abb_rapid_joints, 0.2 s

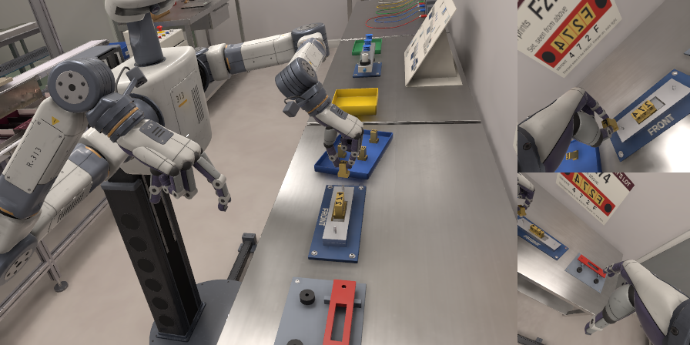R joints -48 78 98 123 96 -101 21, 335 -453 257, 0 0 -100, 100 0 0, 96, tips 15 -12 123, 24 105 124, 6 106 125, -10 40 66, -21 39 60. L joints 96 10 -89 99 60 -87 83, 531 -81 105, -1 1 -100, -99 11 1, 5, tips 15 -29 124, 16 -55 125, 7 -44 64, -10 -41 57, -21 -41 52. Torso joints 653. Base. Camera 639 -942 612, -30 81 -51, 95 27 -14
T_ROB_R: MoveAbsJ [-48.2,77.9,97.8,122.5,95.9,-101.2,20.9], vmax, fine, tool0;
T_ROB_R: g_MoveTo 96.0;
T_ROB_R: Set_thumb [15.1,-12.3,123.0];
T_ROB_R: Set_index [23.9,105.4,124.4];
T_ROB_R: Set_middle [6.1,106.3,125.3];
T_ROB_R: Set_ring [-10.1,40.2,66.4];
T_ROB_R: Set_little [-21.2,38.8,59.6];
T_ROB_L: MoveAbsJ [96.3,9.9,-88.7,99.0,60.2,-87.1,83.2], vmax, fine, tool0;
T_ROB_L: g_MoveTo 5.4;
T_ROB_L: Set_thumb [14.8,-28.9,124.0];
T_ROB_L: Set_index [16.2,-54.6,125.5];
T_ROB_L: Set_middle [6.7,-44.0,63.7];
T_ROB_L: Set_ring [-10.2,-41.5,56.9];
T_ROB_L: Set_little [-21.4,-41.0,51.6];
Set_torso [652.7];
Set_base [0.0,0.0,0.0];

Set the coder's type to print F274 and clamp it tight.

T_ROB_R: MoveAbsJ [-48.2,77.8,97.9,122.5,96.0,-101.2,20.9], vmax, fine, tool0;
T_ROB_R: Set_thumb [14.9,-12.0,123.1];
T_ROB_R: Set_index [24.0,105.4,124.3];
T_ROB_R: Set_middle [6.0,106.3,125.3];
T_ROB_R: Set_ring [-10.2,40.3,66.1];
T_ROB_R: Set_little [-20.9,38.8,59.6];
T_ROB_L: MoveAbsJ [96.1,0.3,-88.4,91.1,59.0,-89.8,87.0], vmax, fine, tool0;
T_ROB_L: g_MoveTo 0.0;
T_ROB_L: Set_thumb [16.0,-42.0,121.0];
T_ROB_L: Set_index [18.5,-41.4,120.4];
T_ROB_L: Set_middle [6.7,-44.8,62.3];
T_ROB_L: Set_ring [-10.5,-41.7,56.7];
T_ROB_L: Set_little [-21.3,-41.9,50.6];
Set_base [0.0,0.1,0.0];
